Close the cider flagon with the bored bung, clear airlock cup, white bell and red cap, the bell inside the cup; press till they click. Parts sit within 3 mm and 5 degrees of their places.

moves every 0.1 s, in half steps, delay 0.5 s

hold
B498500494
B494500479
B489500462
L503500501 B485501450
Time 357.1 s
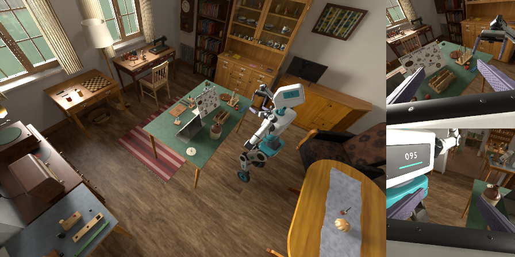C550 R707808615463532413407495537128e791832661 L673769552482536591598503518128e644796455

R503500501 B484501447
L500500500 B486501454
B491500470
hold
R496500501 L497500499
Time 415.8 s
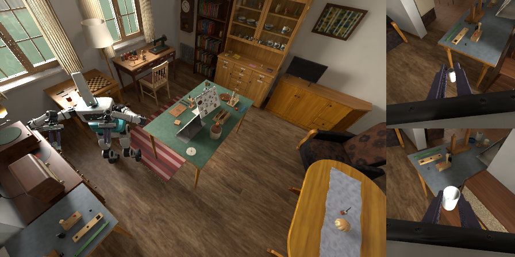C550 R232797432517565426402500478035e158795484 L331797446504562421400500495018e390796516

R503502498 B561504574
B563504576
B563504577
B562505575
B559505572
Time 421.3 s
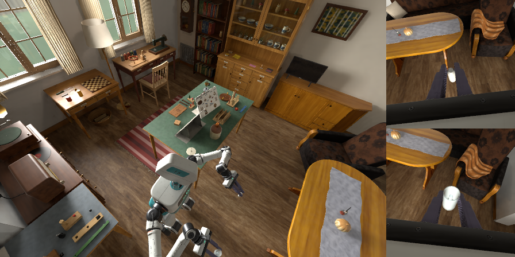C550 R555798260568565467456500410035e467795235 L606798346564562454442500419018e586796436

B515500518
B524501527
R507502500 L506502501 B533501537
B540502546
B547502553
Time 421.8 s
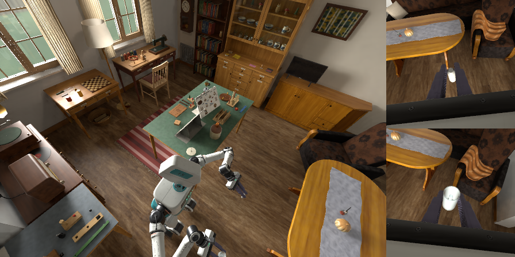C550 R560798258569565468457500410035e473795231 L611797345564562455442500418018e591796433

B553503560
B558503566
L501502502 B563504572
B566505575
R502500503 B568505578
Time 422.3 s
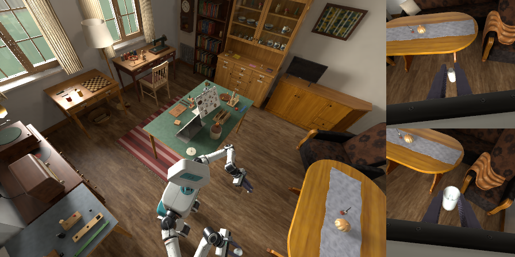C550 R588798263572565477470500405035e501795226 L627797356570562464454500411018e595796440

B569505580
B570505580
B569505579
B567505577
B564505574
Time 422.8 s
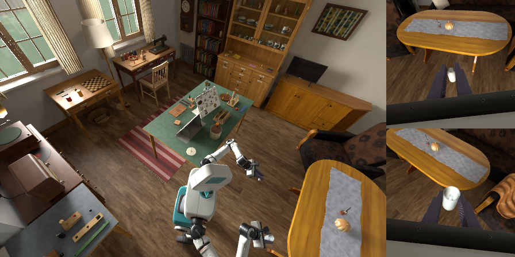C550 R643798283576565497496500400035e566795224 L655797383577562483479500402018e602796455

B560504569
B555503563
B549503556
B543502549
R496498498 B536501541
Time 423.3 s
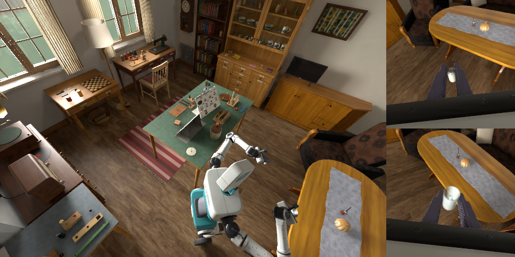C550 R695798322573565519526500403035e639794243 L677798421578562507509500400018e604796475

R498500497 B528501532
L501498497 B519501523
B511500513
R498498497
L499498496
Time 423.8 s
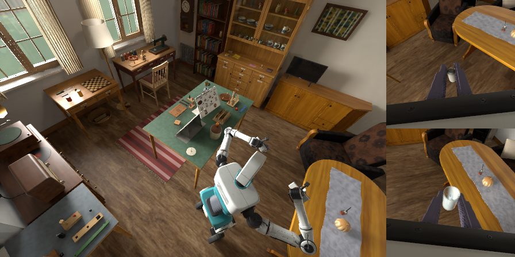C550 R724798360567565535546500411035e689794272 L685798453575562523530500405018e602796490

hold
hold
hold
hold
hold
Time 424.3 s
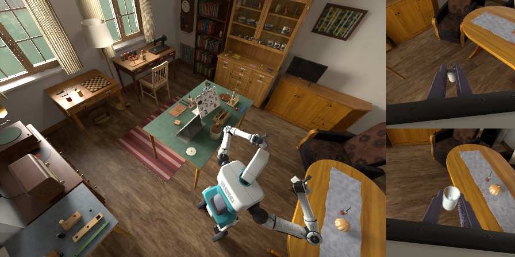C550 R730798370565565539551500414035e704795284 L686798461573562528536500407018e601796494

B501500501
B507500507
B516500517
B525501528
B534501538
R501500504 L499502503 B542502546
